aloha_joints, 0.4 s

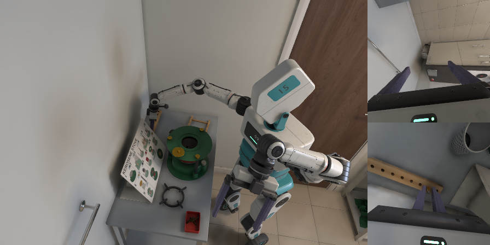R joints 89 66 -119 49 109 -61 3, 477 -646 62, 11 -5 -99, 40 92 0, 20. L joints 156 26 -132 60 -66 93 -108, 551 342 618, 48 28 -83, -76 60 -24, 128. Torso joints 390. Base. Camera 878 569 1398, -33 -62 -71, -90 44 4
[2.719, 0.452, -2.300, 1.049, -1.159, 1.629, -1.879, 1.00, 1.561, 1.154, -2.071, 0.862, 1.911, -1.066, 0.058, 0.15, 0.390, 0.000, 0.000, 0.000]

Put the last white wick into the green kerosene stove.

[2.719, 0.452, -2.300, 1.049, -1.159, 1.629, -1.879, 1.00, 1.563, 1.154, -2.072, 0.863, 1.909, -1.068, 0.068, 0.00, 0.390, 0.000, 0.000, 0.000]
